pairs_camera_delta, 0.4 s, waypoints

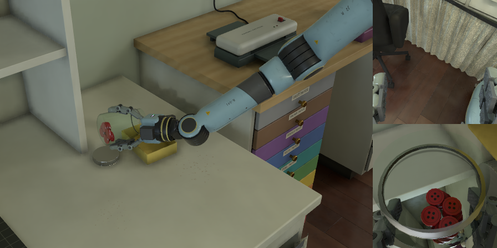R -197 8 1336, -93 -3 35, 8 95 29, 83. L 518 492 625, -79 22 57, 33 -63 70, 104. Camera 862, 1 -83 -56

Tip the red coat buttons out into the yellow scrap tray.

R: position x=+4 y=-7 z=+3 rotation rx=-7.8 ry=-2.0 rz=+4.9 grip=-20 | L: position x=+0 y=+0 z=+0 rotation rx=+0.0 ry=+0.0 rz=+0.1
